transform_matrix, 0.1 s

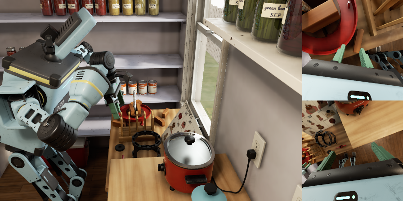R 443 -234 490, 26 0 -97, 0 -100 0, 110. L 288 402 98, 29 -11 -95, -37 -93 0, 44. Base. Camera 638 -1146 1004, -6 89 -46, 100 8 1
right matrix: 0.966 0.002 0.259 0.443 0.001 -1.000 0.000 -0.234 0.259 0.000 -0.966 0.490; gripper: 0.110
left matrix: 0.885 -0.368 0.286 0.288 -0.350 -0.930 -0.114 0.402 0.308 0.001 -0.951 0.098; gripper: 0.044
base: 0.000 0.000 0.000

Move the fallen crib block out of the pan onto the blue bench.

right matrix: 0.966 0.001 0.258 0.443 0.001 -1.000 0.000 -0.234 0.258 0.000 -0.966 0.490
left matrix: 0.829 -0.425 0.364 0.310 -0.386 -0.905 -0.177 0.438 0.405 0.006 -0.914 0.127; gripper: 0.055
